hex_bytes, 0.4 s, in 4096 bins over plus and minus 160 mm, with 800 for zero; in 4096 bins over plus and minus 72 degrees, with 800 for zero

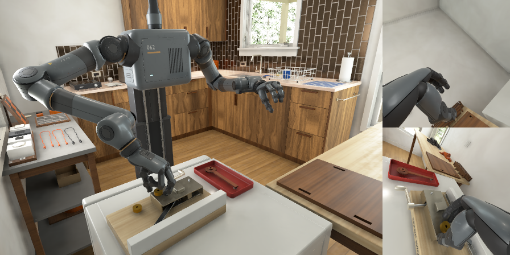R -116 400 595, 1 100 -1, 98 -1 -20, 37, tips 16 20 124, 26 74 125, 6 73 125, -13 40 67. L 311 227 874, 16 65 -75, -13 76 64, 48, tips 17 -15 124, 26 -79 125, 6 -79 125, -13 -40 66. Camera 482, -1 33 94, 100 4 0

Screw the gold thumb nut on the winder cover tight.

7E37F380680B7FD3EB9E58008008008008008008008008008008008008027FF801800800800808800800800800800800800800800800800800
